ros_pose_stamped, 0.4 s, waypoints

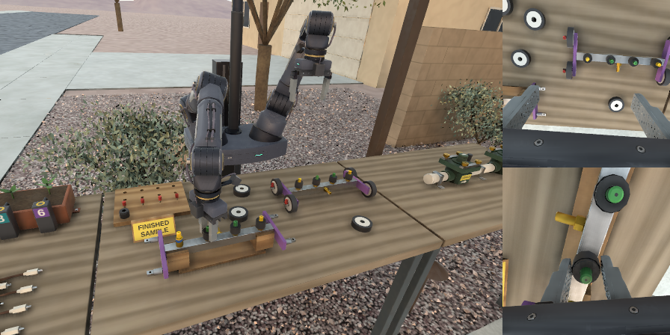R 652 -284 98, 0 0 -100, 93 38 0, 34. L 430 113 408, 0 0 -100, 0 100 0, 110. Base. Camera 1260 -419 641, -82 34 -47, 35 93 6
right_pose: {position: {x: 0.6518, y: -0.2841, z: 0.0976}, orientation: {x: 0.559, y: 0.829, z: 0.001, w: 0.000}}
right_gripper: {position: 0.0339}
left_pose: {position: {x: 0.4298, y: 0.1131, z: 0.4079}, orientation: {x: 0.000, y: -1.000, z: 0.000, w: 0.001}}
left_gripper: {position: 0.1100}
base: {forward: 0.0000, left: 0.0000, turn_left: 0.000}

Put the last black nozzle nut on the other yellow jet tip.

right_pose: {position: {x: 0.6518, y: -0.2840, z: 0.1029}, orientation: {x: 0.557, y: 0.830, z: 0.000, w: 0.000}}
right_gripper: {position: 0.0420}
left_pose: {position: {x: 0.4298, y: 0.1133, z: 0.4079}, orientation: {x: 0.000, y: -1.000, z: 0.000, w: 0.000}}
